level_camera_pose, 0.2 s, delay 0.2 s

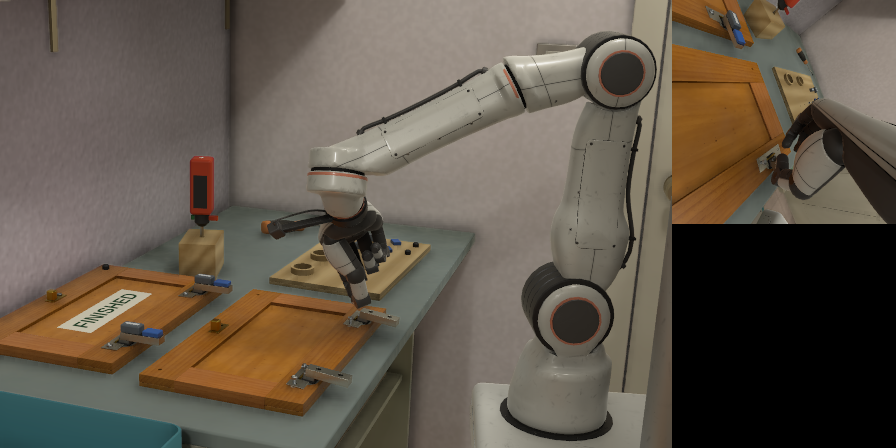R 56 542 1496, 34 94 6, -17 0 99, 3, tips 25 49 154, 25 84 157, 9 62 106, -14 57 94, -31 55 85. Camera 1391, 1 26 96, 100 -3 0
R514635624534594506483500599003t500500500i500500500m500500500r500500500l500500500

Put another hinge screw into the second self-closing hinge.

R518635647533594502493500600003r500501500l501500499
